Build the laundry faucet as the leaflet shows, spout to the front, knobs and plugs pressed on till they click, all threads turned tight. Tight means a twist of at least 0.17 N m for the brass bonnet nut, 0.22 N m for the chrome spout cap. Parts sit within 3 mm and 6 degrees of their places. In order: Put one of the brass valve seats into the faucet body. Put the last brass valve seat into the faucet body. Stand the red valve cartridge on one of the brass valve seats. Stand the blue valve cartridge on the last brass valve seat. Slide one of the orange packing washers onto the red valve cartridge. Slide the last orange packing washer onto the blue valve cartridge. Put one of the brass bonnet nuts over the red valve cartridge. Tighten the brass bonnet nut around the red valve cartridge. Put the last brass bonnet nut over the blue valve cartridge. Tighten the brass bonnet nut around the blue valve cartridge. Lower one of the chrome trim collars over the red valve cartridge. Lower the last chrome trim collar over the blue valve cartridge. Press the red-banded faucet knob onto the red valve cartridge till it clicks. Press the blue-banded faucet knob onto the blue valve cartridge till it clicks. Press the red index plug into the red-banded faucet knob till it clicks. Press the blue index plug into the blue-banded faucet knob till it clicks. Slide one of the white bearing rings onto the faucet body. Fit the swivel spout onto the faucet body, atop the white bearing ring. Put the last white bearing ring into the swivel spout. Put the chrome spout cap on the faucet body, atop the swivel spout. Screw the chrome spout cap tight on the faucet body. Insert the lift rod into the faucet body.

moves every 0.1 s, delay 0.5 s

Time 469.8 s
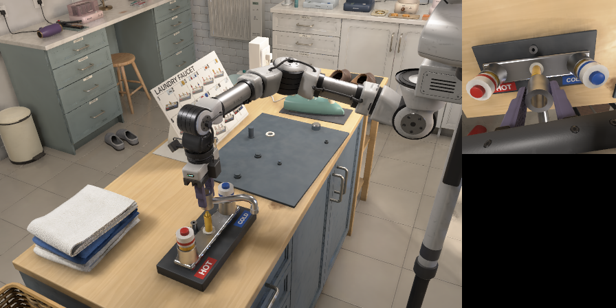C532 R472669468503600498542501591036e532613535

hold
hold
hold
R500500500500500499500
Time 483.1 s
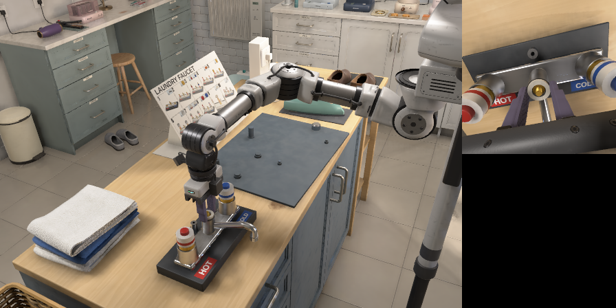C532 R471679467500600500549500587033e531617534

hold
hold
hold
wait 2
R501494501
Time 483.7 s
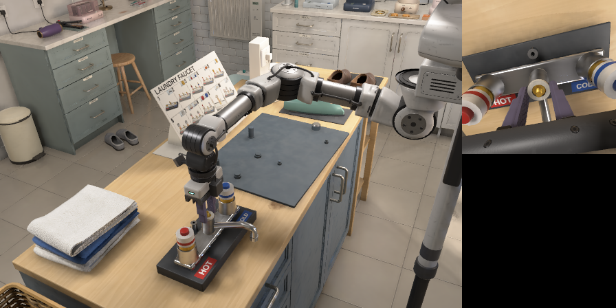C532 R471679467500600500549500587033e531618535

R501483502e501495501
R506471510500497500500
R514462524500493500500
R523463538500489500500
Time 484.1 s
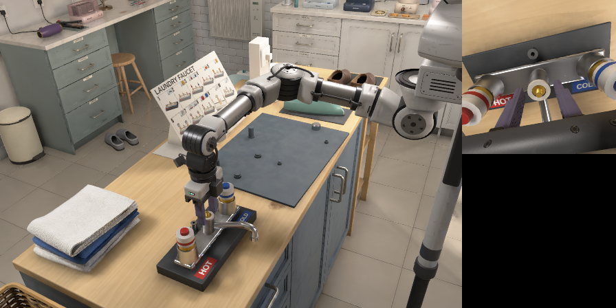C532 R471680467500600500549500587046e531618535

R530472548500486499500
R533483553500485499500
R534490556500484499500
R536496556500483499500e540503550
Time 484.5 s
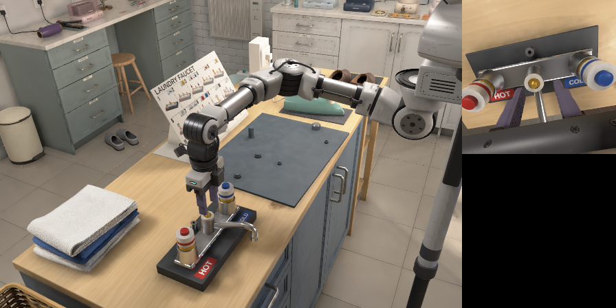C532 R474671470500600500547500588046e532615536

R536500557500483499500e543509548
R535502557500484499500
R535504557500484499500
R536507556500483500500
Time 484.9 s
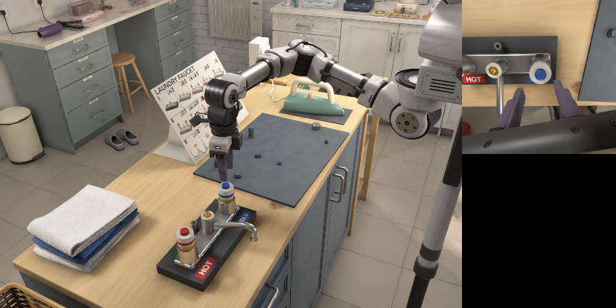C532 R487660490499600500528500596046e544608555

R536509556500483500500
R535510556500484499500
R535511556500484499500e557522522
R535511555500484499500
